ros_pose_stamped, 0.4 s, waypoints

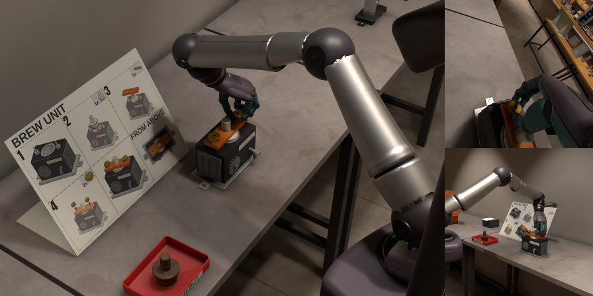R 633 -24 135, 1 0 -100, -44 -90 0, 15, tips 10 33 123, 25 65 125, 6 62 124, -10 43 56, -22 42 51. Base. Camera -381 792 1167, 60 -45 -66, -61 -79 0
pose: {position: {x: 0.6331, y: -0.0243, z: 0.1350}, orientation: {x: 0.974, y: -0.228, z: 0.003, w: 0.001}}
gripper: {position: 0.0150}
thumb: {thumb_x: 0.0096, thumb_y: 0.0334, thumb_z: 0.1231}
index: {index_x: 0.0248, index_y: 0.0651, index_z: 0.1252}
middle: {middle_x: 0.0057, middle_y: 0.0616, middle_z: 0.1238}
ring: {ring_x: -0.0098, ring_y: 0.0427, ring_z: 0.0560}
little: {little_x: -0.0217, little_y: 0.0416, little_z: 0.0509}
base: {forward: 0.0000, left: 0.0000, turn_left: 0.000}

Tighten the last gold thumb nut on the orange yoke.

pose: {position: {x: 0.6339, y: -0.0250, z: 0.1351}, orientation: {x: 0.973, y: -0.231, z: 0.002, w: 0.001}}
gripper: {position: 0.0153}
thumb: {thumb_x: 0.0093, thumb_y: 0.0322, thumb_z: 0.1228}
index: {index_x: 0.0248, index_y: 0.0662, index_z: 0.1254}
middle: {middle_x: 0.0057, middle_y: 0.0626, middle_z: 0.1243}
ring: {ring_x: -0.0099, ring_y: 0.0429, ring_z: 0.0559}
little: {little_x: -0.0213, little_y: 0.0414, little_z: 0.0510}
base: {forward: -0.0001, left: 0.0002, turn_left: 0.000}
